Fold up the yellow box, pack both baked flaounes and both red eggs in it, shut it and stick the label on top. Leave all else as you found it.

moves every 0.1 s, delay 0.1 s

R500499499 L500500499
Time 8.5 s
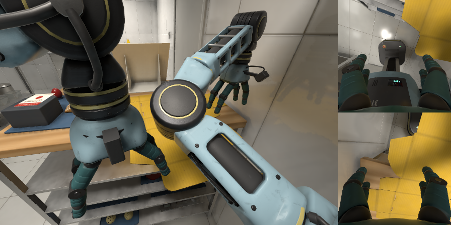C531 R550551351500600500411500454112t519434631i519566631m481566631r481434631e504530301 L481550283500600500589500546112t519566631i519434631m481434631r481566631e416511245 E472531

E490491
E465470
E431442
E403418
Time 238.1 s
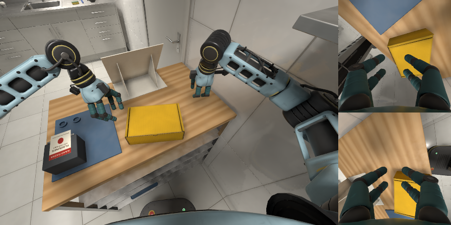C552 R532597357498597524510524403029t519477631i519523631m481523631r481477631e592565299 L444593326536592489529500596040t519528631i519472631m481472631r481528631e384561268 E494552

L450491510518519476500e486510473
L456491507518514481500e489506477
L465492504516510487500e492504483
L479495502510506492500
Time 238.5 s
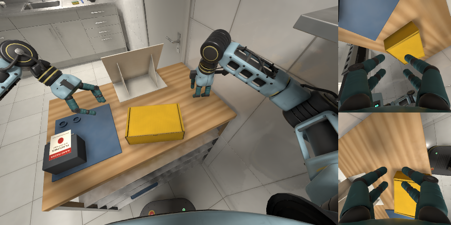C552 R532597357498597524510524403029t519477631i519523631m481523631r481477631e592565299 L428590330560580496544472585040t519528631i519472631m481472631r481528631e380564259 E494552

L491498500
L498499499502501499500
hold
hold
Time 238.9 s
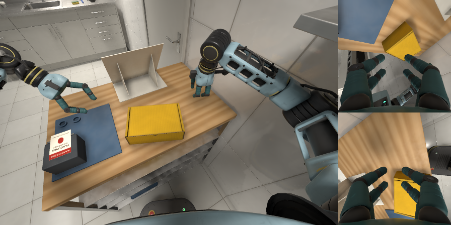C552 R532597357498597524510524403029t519477631i519523631m481523631r481477631e592565299 L424589331563577498546464581040t519528631i519472631m481472631r481528631e379564258 E494552

hold
L501499499
hold
L502499500
hold
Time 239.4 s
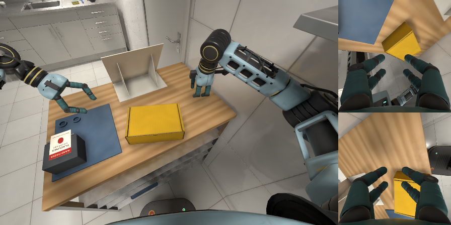C552 R532597357498597524510524403029t519477631i519523631m481523631r481477631e592565299 L424589331563577499546464581040t519528631i519472631m481472631r481528631e379564258 E494552

hold
hold
hold
L496502498501501498500
L487508497503503496500
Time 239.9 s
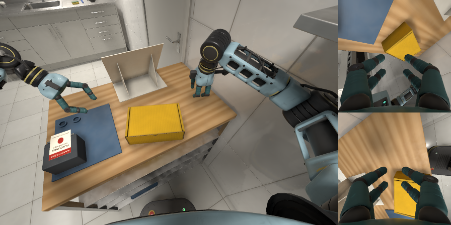C552 R532597357498597524510524403029t519477631i519523631m481523631r481477631e592565299 L424589331563577499546464581040t519528631i519472631m481472631r481528631e379564258 E494552

L473516494507505492500
L458523490512507489500
L444528486518508487500
L433531481523507488500e492505471
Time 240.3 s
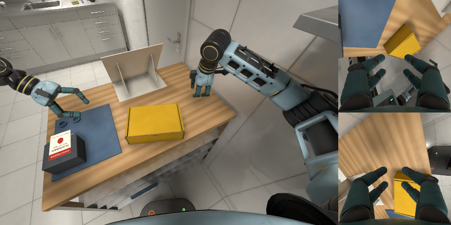C552 R532597357498597524510524403029t519477631i519523631m481523631r481477631e592565299 L412595329572569502547449572040t519528631i519472631m481472631r481528631e377565251 E494552

L425531476528506491500e493503468
L422527472531504497500e493499468
L424521470532503502500
L432514470530502506500
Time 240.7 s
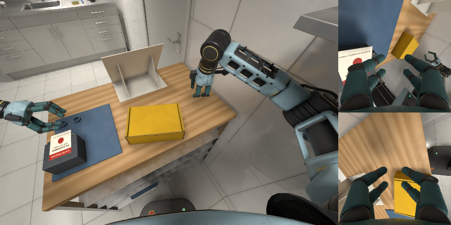C552 R532597357498597524510524403029t519477631i519523631m481523631r481477631e592565299 L386605321578559521545424547040t519528631i519472631m481472631r481528631e374565240 E494552

L444508474525502508500
L459504480518502508500
L476501488511501506500
L490500494
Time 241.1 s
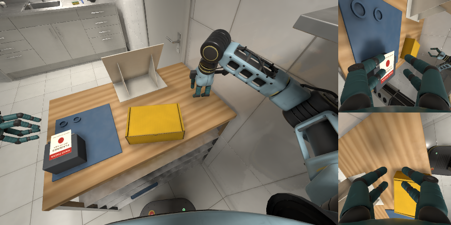C552 R532597357498597524510524403029t519477631i519523631m481523631r481477631e592565300 L369608315574558534552419526040t519528631i519472631m481472631r481528631e373562235 E494552

hold
hold
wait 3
L502499498
hold
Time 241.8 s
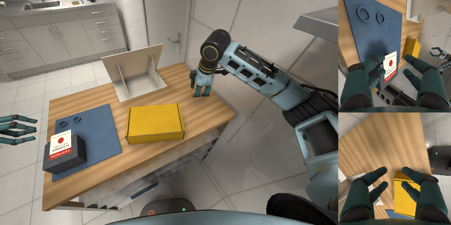C552 R532597357498597524510524403029t519477631i519523631m481523631r481477631e592565299 L368608314573559535553419525040t519528631i519472631m481472631r481528631e373561234 E494552

hold
hold
L506512501t500494500i500505500m500505500r500495500
L511525504
L515533506500501500500t500494500m500505500r500495500
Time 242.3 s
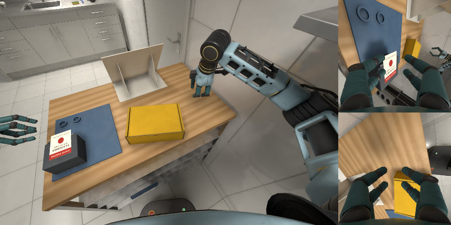C552 R532597357498597524510524403029t519477631i519523631m481523631r481477631e592565300 L369610315573559535553419525035t519525631i519474631m481474631r481526631e373563235 E494552

L517532508t500494500i500505500m500505500r500495500
L519526508t500494500i500505500m500505500r500495500
L520520507t500494500m500505500r500495500
L515511504t500494500i500504500m500505500r500495500
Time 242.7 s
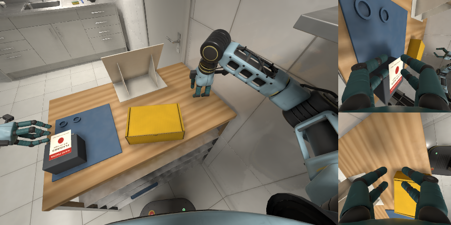C552 R532597357498597524510524403029t519477631i519523631m481523631r481477631e592565299 L374620317574559534553419525022t519518631i519480631m481480631r481520631e374568236 E494552

L508504502t500494500i500504500m500505500r500495500
Lt500494500i500504500m500505500r500495500
Lt500494500i500504500m500505500r500495500
Lt500494500i500504500m500505500r500495500
